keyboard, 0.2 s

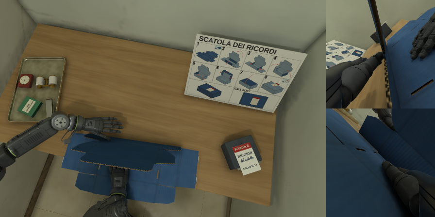R -204 1032 73, -2 91 41, -4 -41 91, 25, tips 47 87 62, 23 120 82, 4 129 86, -15 121 83, -33 104 70. L -263 972 234, 35 94 -2, -94 35 1, 29, tips 54 -83 65, 22 -121 81, 3 -129 86, -15 -122 82, -34 -103 72. Base. Camera 1769, -1 94 33, 100 1 0

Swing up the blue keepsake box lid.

R> x15 index 0 -1 1 middle -1 2 -2 L> d1 r14 w12 q1 l1 z3 thumb 1 1 0
